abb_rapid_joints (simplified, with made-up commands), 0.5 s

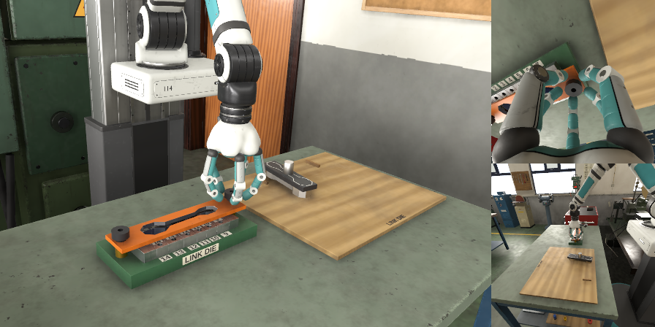R joints 17 33 108 0 38 -26, 548 -148 78, 0 0 -100, 99 16 0, 39, tips 0 -27 146, 27 -9 147, 16 23 147, -16 22 146, -26 -8 147. Torso joints 742. Base. Camera 1150 -684 457, -68 64 -36, 67 74 6
MoveAbsJ [16.9,33.2,108.3,-0.2,38.4,-26.2], v10, fine, tool0;
g_MoveTo 39.4;
Set_thumb [0.0,-27.5,146.5];
Set_index [27.0,-8.5,146.9];
Set_middle [16.5,22.5,146.9];
Set_ring [-16.4,22.3,146.3];
Set_little [-26.1,-8.5,146.8];
Set_torso [741.5];
Set_base [0.0,0.0,0.0];

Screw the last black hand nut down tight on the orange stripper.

MoveAbsJ [16.9,33.1,108.4,-0.1,38.4,-84.9], v10, fine, tool0;
Set_thumb [0.0,-27.1,146.4];
Set_index [26.9,-8.4,147.0];
Set_middle [16.5,22.4,147.0];
Set_ring [-16.4,22.3,146.1];
Set_little [-26.0,-8.4,146.8];
Set_base [-0.2,0.1,0.0];
